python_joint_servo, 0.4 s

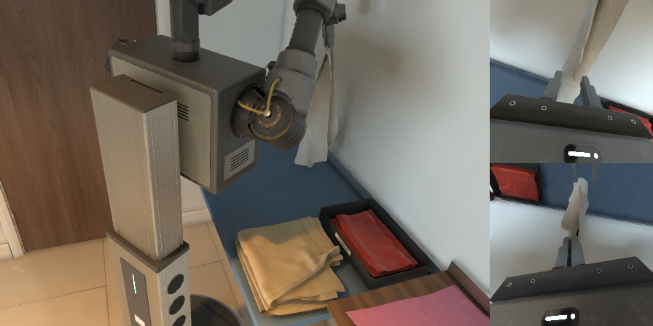R joints 139 -9 -134 63 -78 53 159, 590 -97 527, 15 -17 -97, 21 97 -14, 4. L joints 52 9 -60 127 -44 -91 94, 525 -45 344, 88 -36 -31, -38 -92 0, 37. Torso joints 796. Base. Camera -611 -678 924, 67 49 -56, 62 -78 5
right.servo_j([2.431, -0.159, -2.344, 1.107, -1.355, 0.930, 2.770])
right.gripper.move(0.004)
left.servo_j([0.900, 0.157, -1.044, 2.209, -0.759, -1.593, 1.636])
left.gripper.move(0.037)
torso.move(0.796)
base.move(0.000, 0.000, 0.000)

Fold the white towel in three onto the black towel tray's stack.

right.gripper.move(0.006)
left.servo_j([0.986, 0.174, -1.118, 2.153, -0.794, -1.540, 1.765])
